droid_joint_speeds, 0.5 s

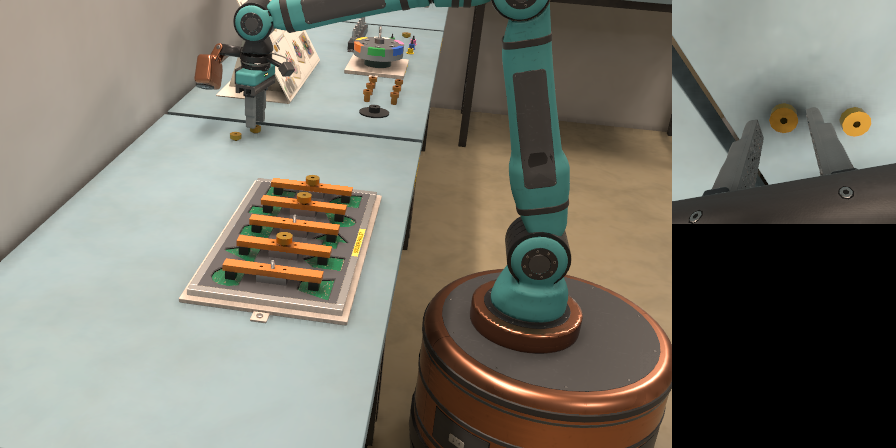R joints 5 8 99 0 73 11, 726 -53 32, 0 0 -100, 27 96 0, 40. Camera 462 1683 647, 4 -90 -44, -100 -7 6

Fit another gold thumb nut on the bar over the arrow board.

[0.00, 0.01, 0.03, 0.00, -0.04, 0.00, 1.00]
